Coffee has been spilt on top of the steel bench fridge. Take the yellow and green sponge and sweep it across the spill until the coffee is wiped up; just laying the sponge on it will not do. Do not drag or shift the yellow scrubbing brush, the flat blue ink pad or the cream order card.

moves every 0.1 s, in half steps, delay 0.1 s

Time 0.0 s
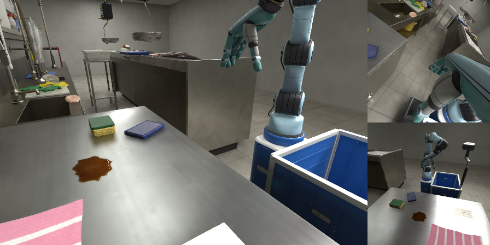C522 R543519415500600500450500587114t518487647i525624648m505625649r485625645l467623622e620455482

hold
R492500498500494500500t500503501i500496501m500496500r500496500l500497501
R479500496497486501500t500507501i500493501m500493500r500493500l500495503
R456502493496474503500t500510501i500491500m500490500r500490500l500493503
R431502490494464504500t500510500i500491500m500490500r500490500l500494503
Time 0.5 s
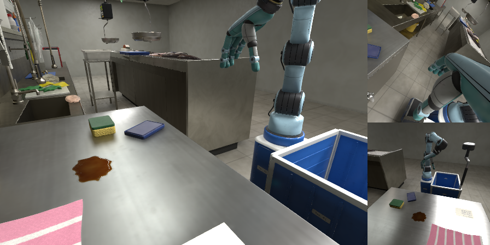C522 R541519414500600499446501584108t518493648i525618650m505619649r485619645l467619624e620455482

R405504483493456505500t500501500i500501500m500499500r500495500
R387504480492452507500t500512501i500494501m500496500r500495500l501496502
R372504478492450507500t500501500i500498500m500498500r500499500
R366504477492450507500t500502499m500495500r500498500l500499500
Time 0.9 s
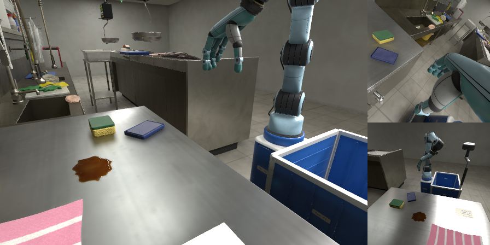C522 R526519412499600496428502569090t518504649i525611650m505612649r485611645l467613627e618455483

R364504476492450507500t500499499i500499499l500499501
R364504476491450509500t500513501i500494501m500496500
R363504477491450509500t501530498i500485500m500491499r500499500
R363504477491452509500t500500499i500500499m500499500
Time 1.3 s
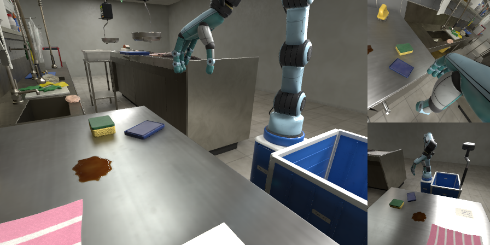C522 R504520408498600491411503546079t518510649i525606650m505607649r485610645l467611628e612456480

R362504477489452508500t500486499i500506499m500503500
R362504477489452508500
R362506477489450508500
R362512477491450509500
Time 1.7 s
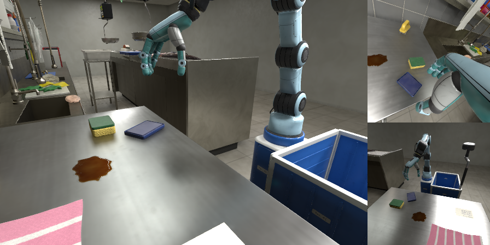C522 R482521404499599486402502520086t518504648i525608649m505608649r485609645l467611628e601460477

R363522477491450509500
R365532478489450508500
R370546478489452508500
R375558481489452508500
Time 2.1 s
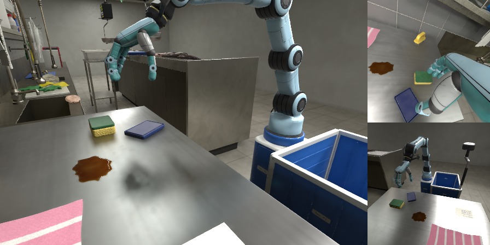C522 R460525400501598482400499491087t518503648i525608649m505608649r485609645l467611628e585466474

R387570483489452508500
R404574485489450508500
R428568488490454506500
R448556492490462506500
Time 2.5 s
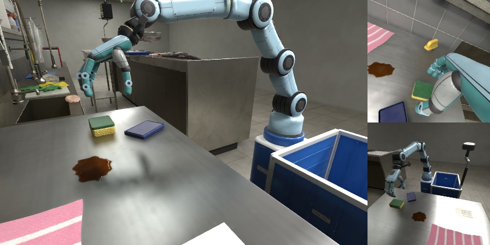C522 R443536397503597478407495464087t518503648i525609649m505608649r485609645l467611628e568477472

R469536495493474505500
R483520498
R494506499497494501500
hold
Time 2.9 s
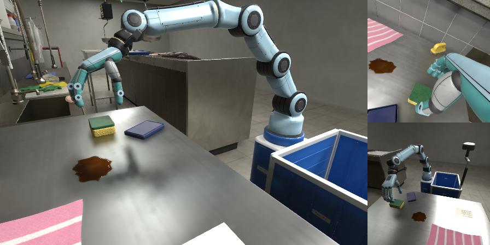C522 R438542396504597475413491451087t518503648i525609649m505608649r485609645l467611628e559483472

hold
hold
R498510499t500502500i500498500m500498500r500498500l500498501
R498524499t500505500m500499500
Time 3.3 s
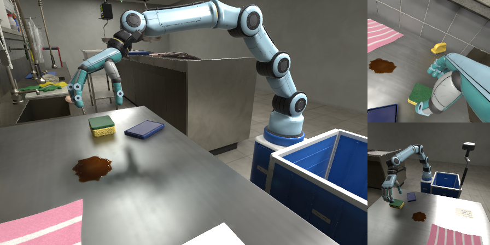C522 R437542396505597475413491451087t518503648i525608649m505608649r485609645l467611628e559484472

R496548498t500509500i500496500m500498500r500498500
R495564497t500502500i500498500m500497500r500498500l500498501
R495568497t500502500i500495500m500495500r500495500l500496501
R498564499t500504500i500498500m500499500r500493500l500494501
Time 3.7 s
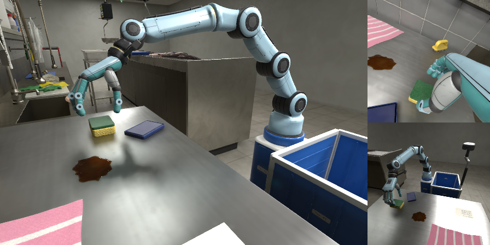C522 R437550396505597475413491451078t518509648i525605649m505605649r485606645l467608629e558485472

R500552500t500501500m500499500r500499500l500499500
R502544501t500502500i500497500m500496500r500498500l500498500
R500526500t500502500i500498500m500499500r500498500l500498500
Rt500508500i500496500m500498500
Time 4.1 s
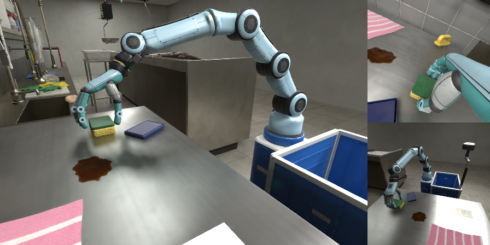C522 R437559396505597475413491451072t518512648i525601649m505601649r485602645l467603630e556487471

Rt500501500i500498500m500498500
Rt500503500i500497500r500496500l500497500
Rt499500500i500499500m500499500r500499500l500499500
Rt500504500i500496500m500496500r500496500l500497500
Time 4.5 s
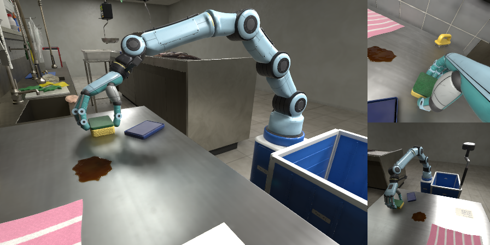C522 R436559396505597475413491451065t518516648i525598649m505599649r485598645l467600630e556487471

Rt500504500i500495500m500495500r500495500l500496500
Ri500495500m500495500
Rt500504500i500495500m500495500r500495500l500496500
Rt500501500i500499500m499500500l500496500
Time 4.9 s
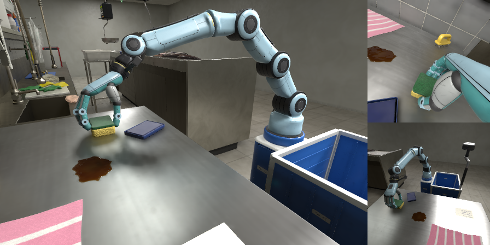C522 R436559396505597475413491451059t518517648i525594649m505594649r485594645l467596630e556487471

Rt500506500i500497500m500499500r500496500l500496500
Rt500512499i500494500m500498500r500496500
Rt501515498i500493499m500496499
Rt500514498i500492499m500495499r500496500l500497500
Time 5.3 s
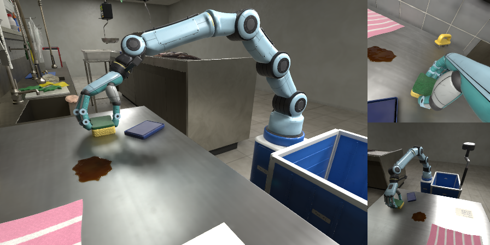C522 R436559396505597475413491451053t518521648i525591649m505593649r485590645l467591630e556487471

Rt500512498i500493499m500495499r500495500l500496500
Rt500507499i500495500m500496500
Rt499504500r500495500l500497500
Rt499502500i500498500
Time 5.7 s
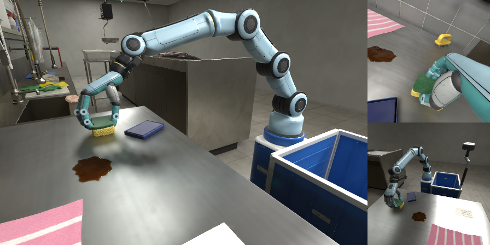C522 R436559396505597475413491451045t519526647i525588649m505590649r485587645l467588630e556487471

Rr500496499l500498500
Rt499503500l500498500
R500496496t499503500
R499486488t499503500i500499500
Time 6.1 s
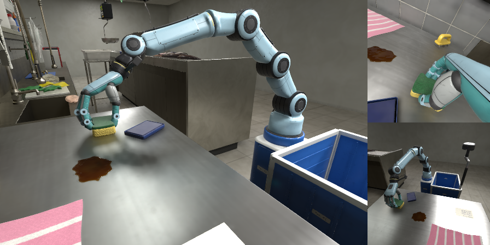C522 R436559396505597475413491451048t519522648i525588649m504589649r485585645l467585630e556487471

R497476471
R494466450t500504499
R490466423
R489476398
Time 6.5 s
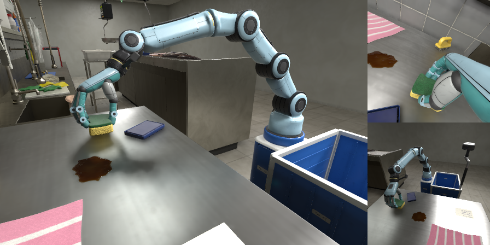C522 R436555391505597475413491451050t519521648i525588649m504589649r485584645l467585630e556488469

R487490384
R487504381t499504500
R487520393
R490530414
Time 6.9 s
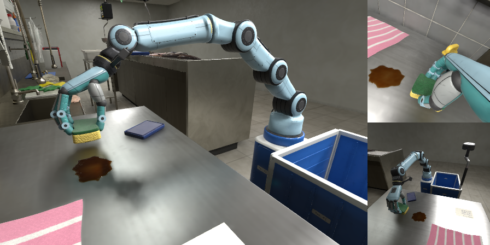C522 R433554373505597475413492451051t519520648i525588649m504589649r485584645l467585630e551497459

R492534440
R496532460
R498526477
hold
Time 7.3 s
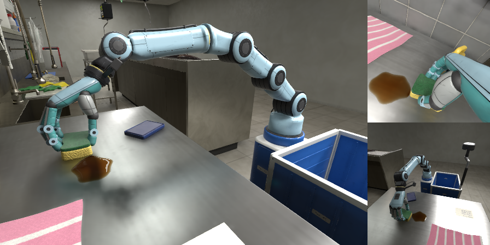C522 R432559363505597475413492451051t519519649i525588649m504588649r485584645l467585630e547507452

hold
hold
R501506498
hold
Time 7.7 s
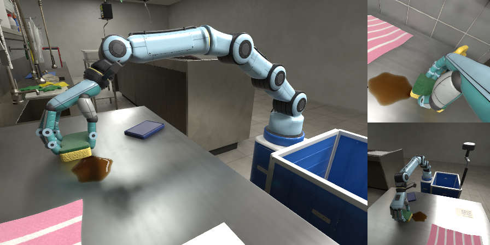C522 R432560362505597475413491451051t519519649i525588649m504588649r485584645l467585630e547508451

R502504496
R507504486
R517504471
R531504448
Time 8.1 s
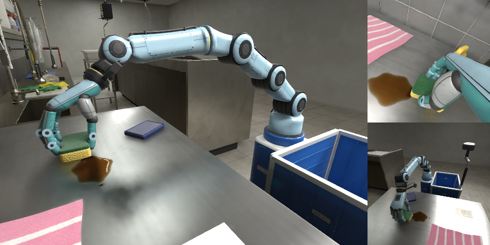C522 R432560361504597475413491451051t519519649i525588649m504588649r485584645l467585630e547508451

R543504428
R551504414
R557504406
R558506404
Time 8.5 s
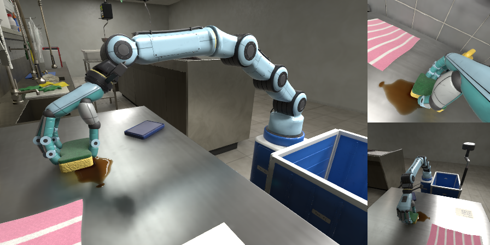C522 R439560349504597475413491451051t519519649i525588649m504588649r485584645l467585630e549509446

R558506408
R554506429
R555504454
R560504488
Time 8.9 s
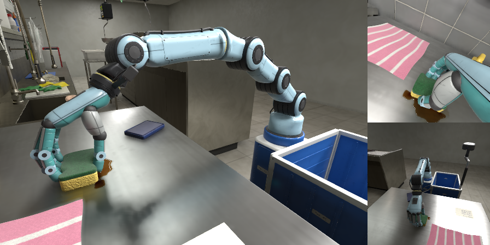C522 R447560336504597475413491451051t519519649i525588649m504588649r485584645l467585630e553512438

R564504515
R552504538
R531504549
R499504564
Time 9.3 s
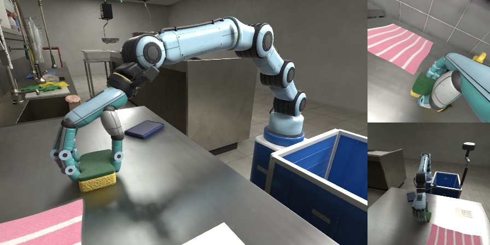C522 R456560338504597474413491451051t519520649i525589649m504588649r485584645l467585630e560502441

R473506579
R454504591
R446504596
R444504597
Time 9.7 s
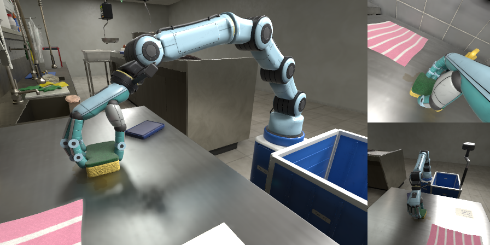C522 R452560350504597474413491451051t519520649i525589649m505588649r485584645l467585630e561496447

R446504594
R453502579
R465504561
R478504538
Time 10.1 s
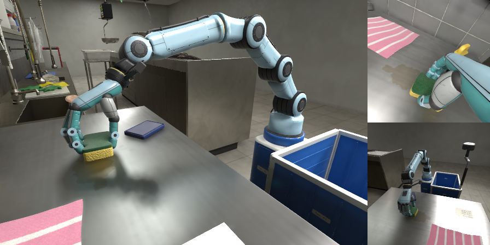C522 R444560364505597474413491451051t519520649i525589649m505588649r485584645l467585630e557494454

hold
hold
hold
hold
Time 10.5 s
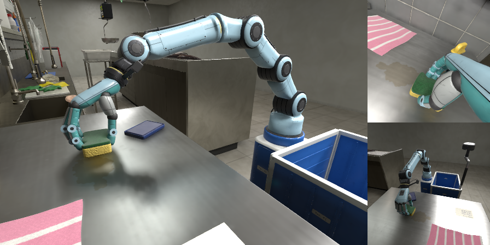C522 R443560367505597475413491451051t519520649i525589649m505588649r485584645l467585630e556494457

hold
R496492507
R494478520
R488464546
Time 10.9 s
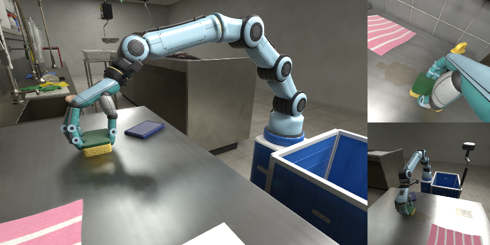C522 R442560368505597475413491451051t519520649i525589649m505588649r485584645l467585630e556494457

R482454570
R475464597
R472482612
R474508608
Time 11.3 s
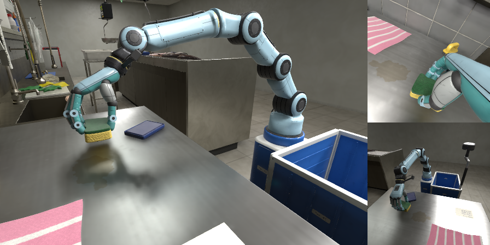C522 R439554380504597475413491451051t519520649i525589649m505588649r485584645l467585630e557491462

R480524588
R486534563
R490532542
R495522522
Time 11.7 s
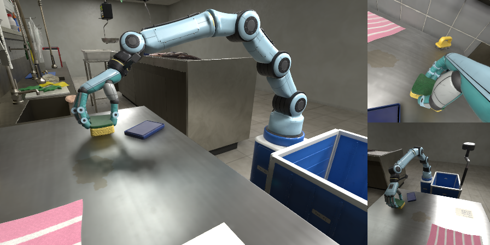C522 R436558393505597474413491451051t519520649i525589649m504588649r485584645l467585630e556488470

hold
hold
hold
hold
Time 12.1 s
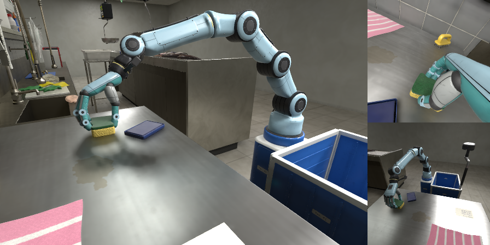C522 R436560395505597475413491451051t519520649i525589649m504588649r485584645l467585630e556488471

hold
Rt499502500i500502500m500502501r500503500l500504500
Rt499496500i500507500m500508501r500511500l500511501
Rt499492499i500510500m500511500r500515500l501514500
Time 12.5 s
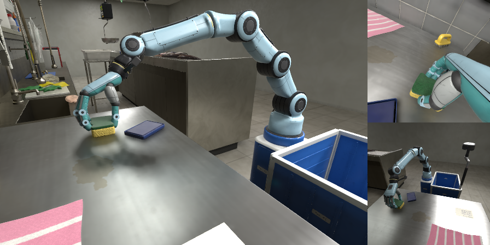C522 R436560395505597475413491451054t519519649i525591650m504590649r485587645l467587630e556488471

Rt499493499i500509499m500509499r500513500
R500500500t499494499r500507500l500508499
Rt500498500i500502500r500502500
hold
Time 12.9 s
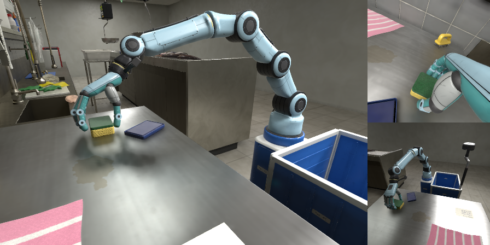C522 R436560396505597475413491451073t518510648i525601649m504601649r485602645l467602630e556488471

R500496500l500501500
R500486500t500496500i500503500m500504500r500504500l501501500
R500472500t500495500i500505500m500506500r500506500l501502500
R502448501
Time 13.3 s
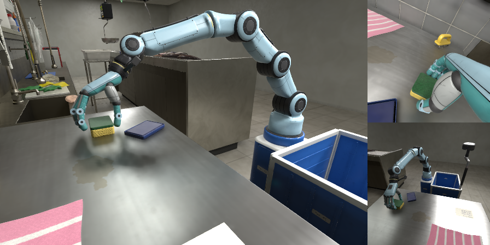C522 R436559396505597475413491451077t518508648i525603649m504603649r485604645l468605630e556488471

R504426502l500503499
R512402508t500499500i500501500l499503499
R524390514
R535392520
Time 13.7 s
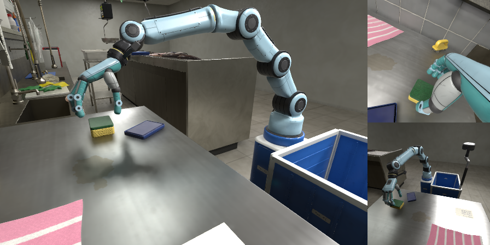C522 R437547396505597475413491451083t518505648i525606649m504606649r485607645l467608629e557486471

R542406524
R538432522
R532450516
R520472510
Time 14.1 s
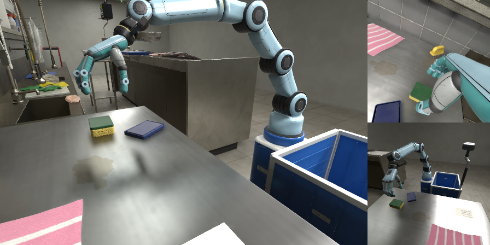C522 R443532399504597475413491451083t518505648i525606649m504607649r485607645l467609629e564479475

hold
hold
hold
hold
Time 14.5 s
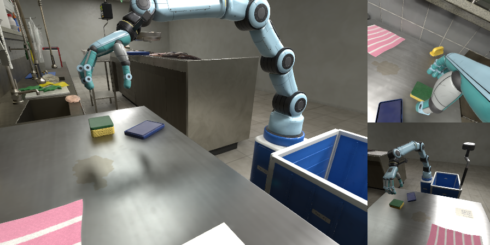C522 R445530400505597475413491451083t518505648i525606649m504607649r485607645l467609629e567477476

hold
hold
hold
hold
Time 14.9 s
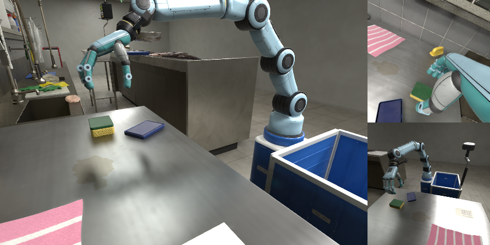C522 R445530400505597475413491451083t518505648i525606649m504607649r485607645l467609629e566477476

hold
hold
hold
hold
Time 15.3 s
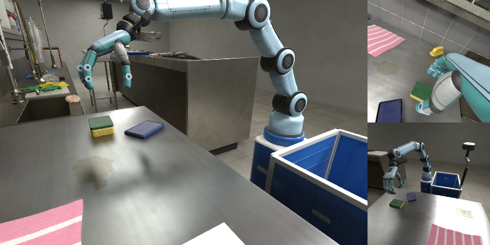C522 R445530400505597475413491451083t518505648i525606649m504607649r485607645l467609629e566477476

hold
hold
hold
hold
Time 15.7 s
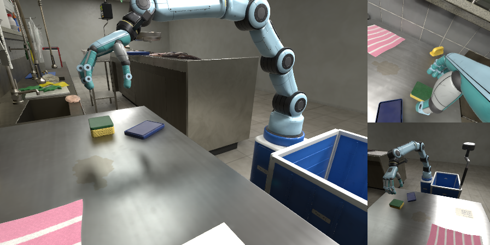C522 R445530400505597475413491451083t518505648i525606649m504607649r485607645l467609629e566477476

done
